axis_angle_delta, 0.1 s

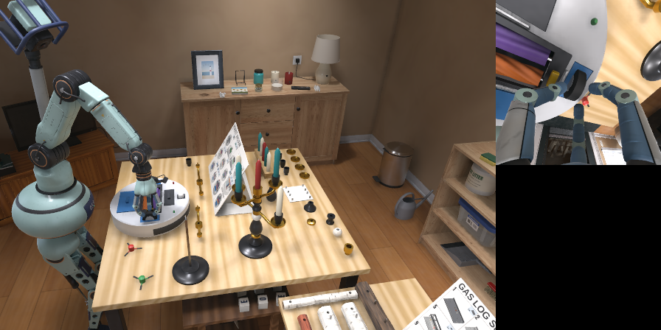R 395 -258 116, 0 -18 -98, -1 -98 18, 38, tips 0 -29 147, 22 14 147, -23 14 147. Base. Camera 560 -1471 1080, 17 83 -53, 98 -19 2

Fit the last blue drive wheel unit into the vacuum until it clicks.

position: -0.3 -2.5 3.7; rotation: 0.78 -0.25 -0.58 0.9; gripper: 3.9; thumb: 0.0 0.1 0.1; index: 0.2 0.0 -0.1; middle: -0.2 0.0 0.0
base: 0.0 0.0 0.0
